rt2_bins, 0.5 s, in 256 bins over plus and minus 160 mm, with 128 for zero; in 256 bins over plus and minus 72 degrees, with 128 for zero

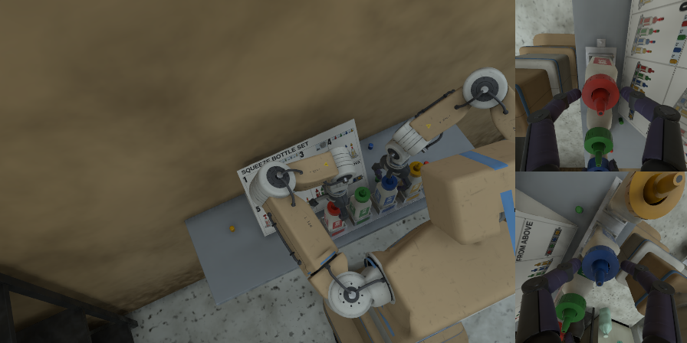R 321 -52 972, 0 0 -100, -87 -49 0, 54, tips 0 -36 146, 0 35 146. L 322 141 971, 0 0 -100, 100 7 0, 54, tips 0 36 146, 0 -35 146. Base. Camera -113 416 2286, 45 -7 -89, -40 -91 -13

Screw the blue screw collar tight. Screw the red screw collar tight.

0 128 128 128 128 128 233 146 128 128 128 128 128 128 128 128 128 128 128 233 144 128 128 128 128 128 128 128 128 128
